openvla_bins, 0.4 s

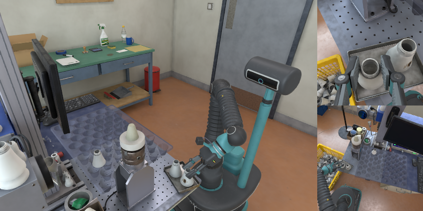R 119 263 837, -76 63 17, -21 -49 85, 31. Camera 716, 1 -87 -50

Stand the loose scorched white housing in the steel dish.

128 130 129 128 128 128 145
